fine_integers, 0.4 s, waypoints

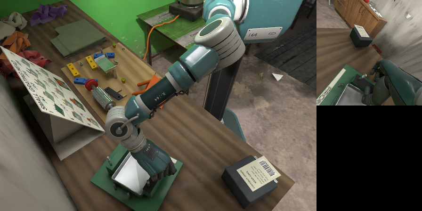R 545 -427 895, -1 -1 -100, 58 82 -1, 22, tips 16 21 106, 17 73 108, 6 43 74, -10 40 66, -21 39 60. Base. Camera 838 -437 1556, -64 4 -77, 8 100 -2
54466,-42740,89462,-9456,-29889,124,2207,1634,2097,10648,1652,7259,10782,635,4349,7414,-1001,4030,6617,-2149,3873,5985,0,0,0

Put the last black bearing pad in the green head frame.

54408,-42652,90835,-9457,-29886,125,2209,1628,2092,10650,1644,7264,10776,636,4358,7385,-1005,4040,6589,-2105,3921,5949,-2,-4,1
